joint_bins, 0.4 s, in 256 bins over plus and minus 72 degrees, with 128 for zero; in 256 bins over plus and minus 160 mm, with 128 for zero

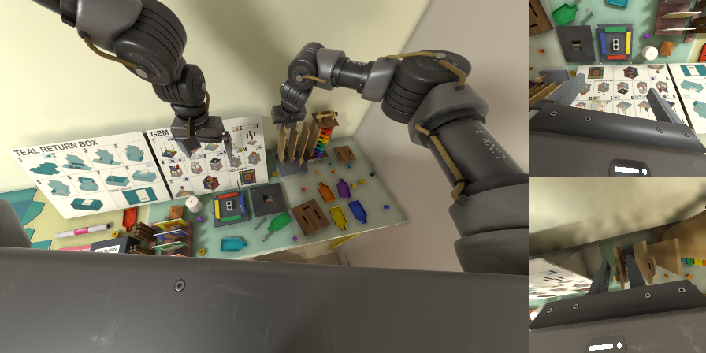R joints 91 6 -99 70 -68 -12 138, 668 -43 221, 36 10 -93, 25 -97 0, 29. L joints 133 17 -138 124 -42 18 -172, 440 181 310, 0 0 -100, 0 100 0, 110. Torso joints 828. Base. Camera 120 3 710, 53 3 -85, 5 -100 0

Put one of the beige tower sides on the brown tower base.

126 128 125 127 132 128 128 66 128 128 128 128 128 128 128 255 128 128 128 128
